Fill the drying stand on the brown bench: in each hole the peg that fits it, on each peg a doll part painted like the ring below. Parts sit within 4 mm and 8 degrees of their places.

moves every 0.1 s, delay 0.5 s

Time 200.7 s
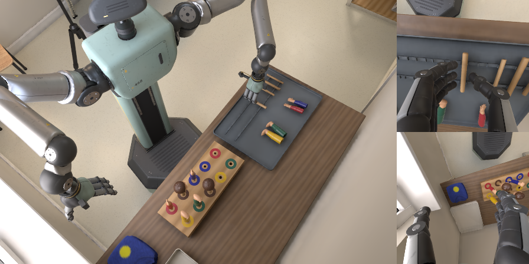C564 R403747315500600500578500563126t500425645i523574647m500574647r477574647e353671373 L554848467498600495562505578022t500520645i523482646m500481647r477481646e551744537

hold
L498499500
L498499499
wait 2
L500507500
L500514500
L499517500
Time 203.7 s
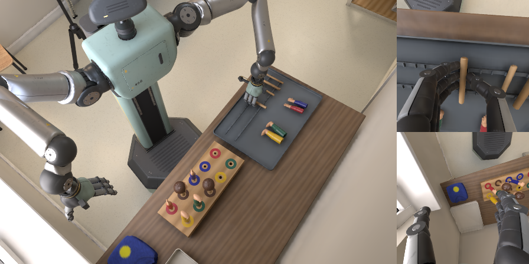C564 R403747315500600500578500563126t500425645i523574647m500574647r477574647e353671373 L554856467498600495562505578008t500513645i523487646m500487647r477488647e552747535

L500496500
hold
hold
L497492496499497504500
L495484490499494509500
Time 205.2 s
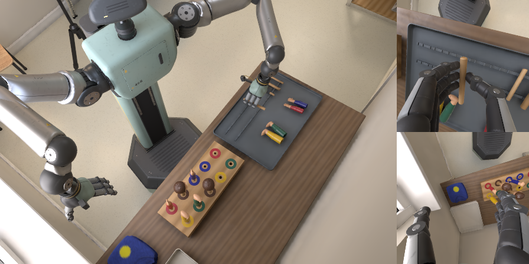C564 R403747315500600500578500563126t500425645i523574647m500574647r477574647e353671373 L547837450467594486536526590008t500513645i523487646m500487647r477487647e556746528

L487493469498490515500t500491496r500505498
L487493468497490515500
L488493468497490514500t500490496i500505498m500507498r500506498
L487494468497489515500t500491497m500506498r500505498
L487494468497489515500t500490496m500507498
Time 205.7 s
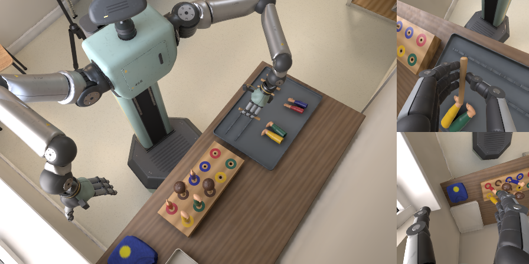C564 R403747315500600500578500563126t500425645i523574647m500574647r477574647e353671373 L539832432446580476510534593008t500513645i523487646m500487647r477487647e559750518

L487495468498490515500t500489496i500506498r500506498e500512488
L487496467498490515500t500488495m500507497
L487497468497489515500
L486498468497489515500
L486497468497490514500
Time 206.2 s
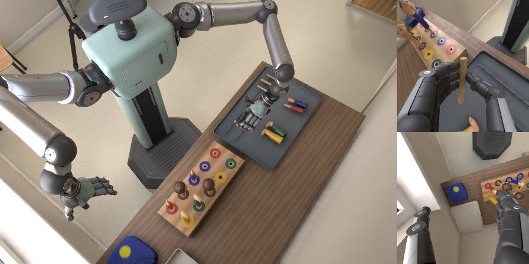C564 R402747315500600500578500563126t500425645i523574647m500574647r477574647e353671373 L532828416432564463484537592008t500513645i523487646m500487647r477488646e560757511

L486498467498489515500
L486499468498489515500
L484501468497489515500
L485502468497489514500
L484504468498489515500
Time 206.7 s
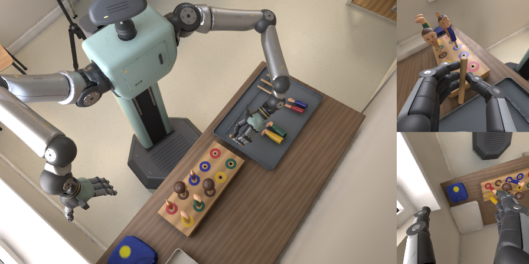C564 R402747315500600500578500563126t500425645i523574647m500574647r477574647e353671373 L524826396425539446455530584008t500513645i523487646m500488647r477488646e558767505

L484505469498489515500
L484506473498490514500
L487506479498491512500e484524491
L489506486498493509500t500490496i500505498m500506498
L492505492499495506500t500489496i500506498m500507498
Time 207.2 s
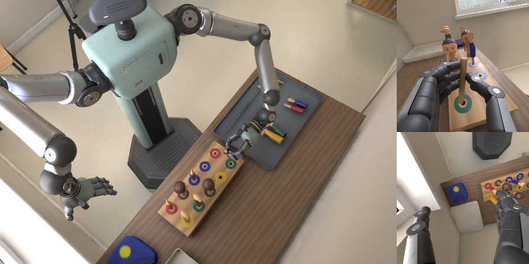C564 R402747315500600500578500563126t500425645i523574647m500574647r477574647e353671373 L516827378430517431433516572008t500513645i523487646m500488647r477488646e552782500

L496502496t500490496i500505498m500506498
L498500498499499501500t500492497i500504498r500505498
L499500499
hold
hold
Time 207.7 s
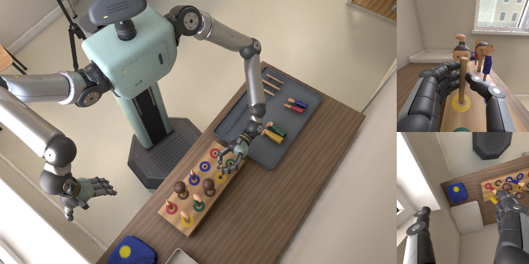C564 R402747314500600500578500563126t500425645i523574647m500574647r477574647e353671373 L509830367438502422422503562008t500513645i523487646m500488647r477488646e544794496

hold
hold
L500500502
hold
L500499502
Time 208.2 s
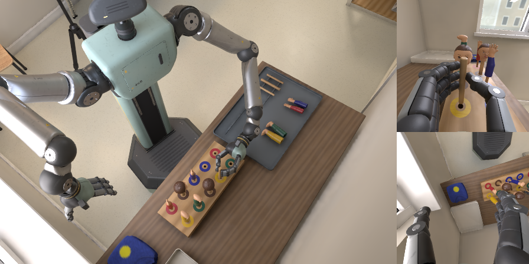C564 R402747314500600500578500563126t500425645i523574647m500574647r477574647e353671373 L509830366439500421421502561008t500513645i523487646m500487647r477488646e543795495

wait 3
L500501501
L501503502
L501504502
L501504502
L500503501
L499502501
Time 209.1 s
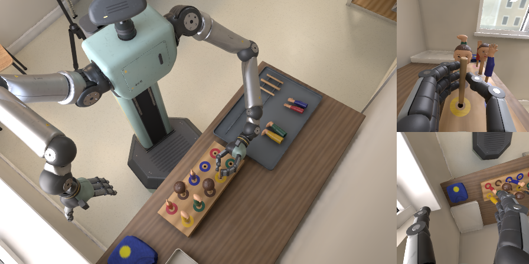C564 R402747314500600500578500563126t500425645i523574647m500574647r477574647e353671373 L509831366439501421421502561008t500513645i523487646m500487647r477488646e543795495

L499502501
L500502501
hold
L500501501
L500502501
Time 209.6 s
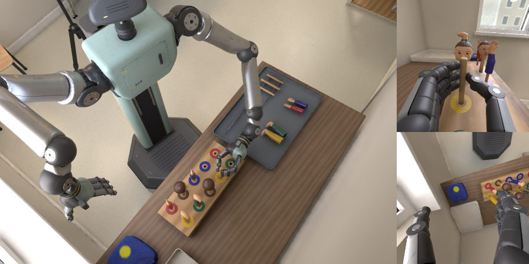C564 R402747314500600500578500563126t500425645i523574647m500574647r477574647e353671373 L509833367439501421421502561008t500513645i523487646m500487647r477488646e542796495

L499504501
L499504501
L499505501
L500505501
L500505501
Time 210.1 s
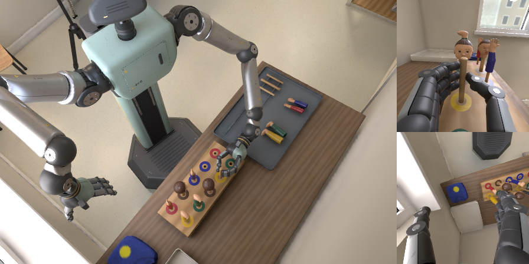C564 R402747314500600500578500563126t500425645i523574647m500574647r477574647e353671373 L509834367439501421421502561008t500513645i523487646m500487647r477488646e542796495

L500505501
L499505501
L499505501
L500505501
L500503501
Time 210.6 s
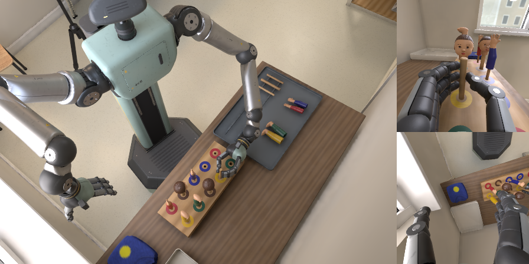C564 R402747314500600500578500563126t500425645i523574647m500574647r477574647e353671373 L509838367439500421421502561008t500513645i523487646m500487647r477488646e541797493

hold
hold
Lt500496498i500502499m500503499r500503499
Lt500501500i500501500m500501500r500501500
Li500499500m500499500r500499500
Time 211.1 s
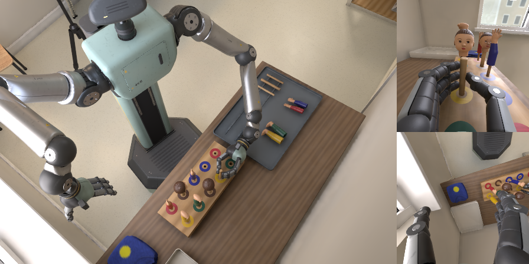C564 R402747314500600500578500563126t500425645i523574647m500574647r477574647e353671373 L509840367439500421421502561008t500513645i523487646m500487647r477488646e540798492

hold
Lt500501500i500498500m500498500r500498500
Li500498500
Lt500505500i500495500m500495500r500495500
Li500496500m500496500r500497500
Lr500497500
Li500500501
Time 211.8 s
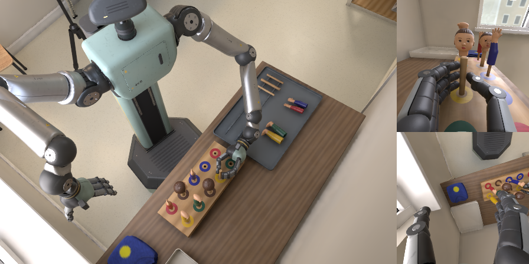C564 R402748314500600500578500563126t500425645i523574647m500574647r477574647e353671373 L509840367439501421421502561011t500515646i523485646m500486647r477486647e540798492

L501499503500500499500t500502500i500499501m500498500r500498500
L504499508500501498500r500498500
L509498514501503496500
L513497521501506491500
L517496527501509487500
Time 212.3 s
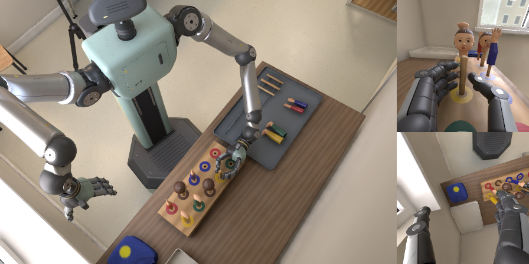C564 R402747314500600500578500563126t500425645i523574647m500574647r477574647e353671373 L509840367439501421421502561020t500520646i523481646m500482647r477482647e540798492

L520496534502510485500
L519495537502510485500t500497499i500501500m500502500r500501500
L520494539503511484500t500494498i500503499m500503499r500502499
L519495539503512484500t500498500i500502500r500502500e517462510
L518495539502511484500m500502500e515464509
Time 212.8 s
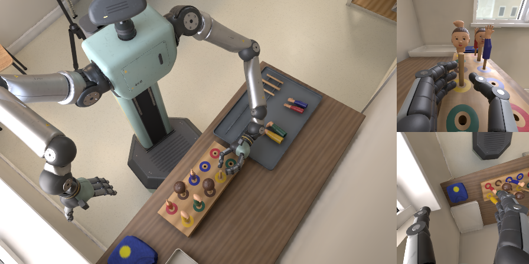C564 R402747314500600500578500563126t500425645i523574647m500574647r477574647e353671373 L516839377432512427429513569023t500521646i523481647m500480647r477481647e547790496

L518495539502511484500t500501500
L517496539503511484500
L517497540503512483500
L515498539502512484500
L516498539502511484500
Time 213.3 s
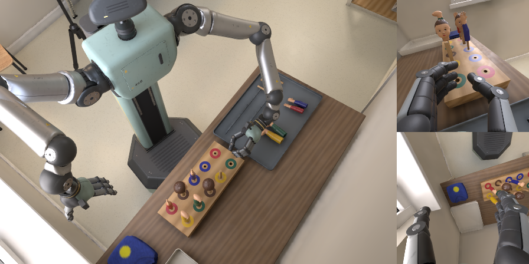C564 R402747315500600500578500563126t500425645i523574647m500574647r477574647e353671373 L528837398427536442450529581018t500518645i523482647m500483647r477482647e557771504

L516498539503511484500
L516499539503511483500
L515499539503512483500
L514500539502512484500
L514501539502511484500
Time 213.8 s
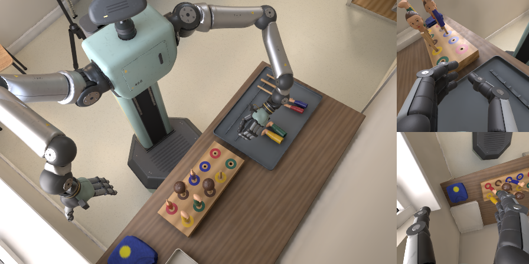C564 R403747315500600500578500563126t500425645i523574647m500574647r477574647e353671373 L538837419431559458477537590018t500519645i523483647m500483647r477483647e559757511

L515502539503511484500
L514502538503511484500
L514503539503511484500
L514503539502510484500
L513504539502510484500
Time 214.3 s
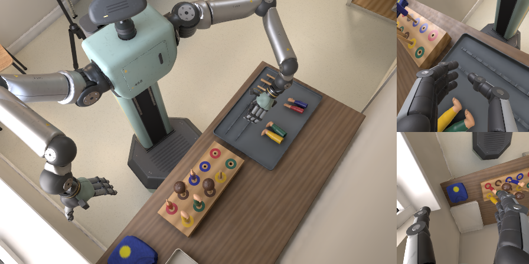C564 R403747315500600500578500563126t500425645i523574647m500574647r477574647e353671373 L546838438444578472505537593018t500519645i523483647m500483647r477483647e558749521

L513506539503511484500
L513508538503511484500
L514509539502511483500
L513509535502510484500
L510510532502509486500
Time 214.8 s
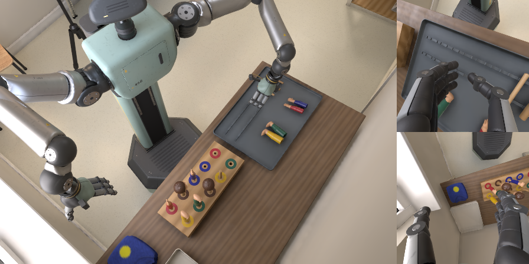C564 R403747315500600500578500563126t500425645i523574647m500574647r477574647e353671373 L557840462469594485536527589018t500519645i523483647m500483647r477483647e553744534

L508509525502507488500
L506507517501505491500e492499510
L503505510501503495500e495501506
L501503505500502498500e498500503
L500501503500501499500e500499501
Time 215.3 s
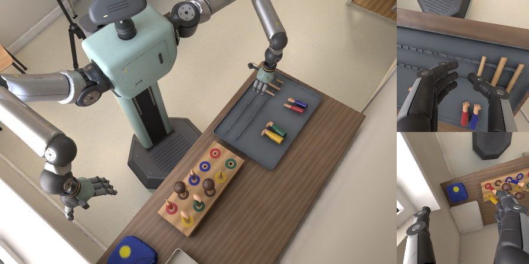C564 R403747315500600500578500563126t500425645i523574647m500574647r477574647e353671372 L565846481494599492558510581018t500519645i523483647m500483647r477483647e545739546

Le501500500
hold
hold
hold
hold
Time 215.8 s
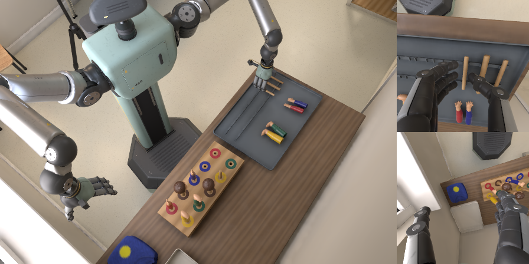C564 R403747315500600500578500563126t500425645i523574647m500574647r477574647e353672373 L567848485501600493562505578018t500519645i523483647m500483647r477483647e542739549

L499499499
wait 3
L500507500
L502514501
L502517501
L500515500
